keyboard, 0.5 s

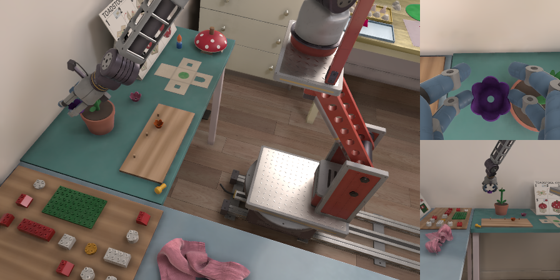R -356 731 752, -68 71 19, 27 0 96, 42, tips 18 -29 147, 18 29 147, -18 29 146, -18 -29 146. Camera 938, 6 76 65, 100 -8 0

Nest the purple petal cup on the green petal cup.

> d19 r51 w72 q3
